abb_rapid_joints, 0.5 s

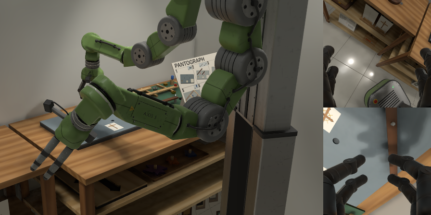R joints 54 14 24 56 31 -106 -3, 367 -616 113, 2 -12 -99, 95 -30 6, 34, tips 18 -25 146, 18 25 146, -18 25 146, -18 -25 146. L joints 22 -12 42 90 87 -127 102, 521 192 292, 41 -55 -73, -52 -80 31, 126, tips 18 74 147, 18 -74 147, -18 -74 147, -18 74 147. Torso joints 816. Base. Camera 507 1206 809, -22 -90 -38, -97 23 2
T_ROB_R: MoveAbsJ [54.3,13.6,24.3,56.0,30.8,-106.0,-3.2], vmax, fine, tool0;
T_ROB_R: g_MoveTo 33.6;
T_ROB_R: Set_thumb [18.5,-25.0,146.1];
T_ROB_R: Set_index [18.4,24.6,146.1];
T_ROB_R: Set_middle [-18.4,25.0,146.3];
T_ROB_R: Set_ring [-18.4,-24.6,146.2];
T_ROB_L: MoveAbsJ [21.6,-12.4,41.8,89.6,87.3,-126.7,102.4], vmax, fine, tool0;
T_ROB_L: g_MoveTo 126.1;
T_ROB_L: Set_thumb [18.4,74.0,146.6];
T_ROB_L: Set_index [18.4,-74.1,146.5];
T_ROB_L: Set_middle [-18.4,-74.1,146.5];
T_ROB_L: Set_ring [-18.4,74.1,146.5];
Set_torso [816.1];
Set_base [0.0,0.0,0.0];

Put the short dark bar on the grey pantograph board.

T_ROB_R: MoveAbsJ [66.7,3.0,23.9,70.5,20.8,-91.1,-6.9], vmax, fine, tool0;
T_ROB_R: g_MoveTo 33.4;
T_ROB_R: Set_thumb [18.4,-25.1,146.1];
T_ROB_R: Set_middle [-18.4,25.5,146.2];
T_ROB_R: Set_ring [-18.4,-25.2,146.1];
T_ROB_L: MoveAbsJ [21.6,-13.4,44.1,88.1,87.1,-126.4,102.1], vmax, fine, tool0;
Set_torso [813.6];
Set_base [-0.1,0.0,0.0];
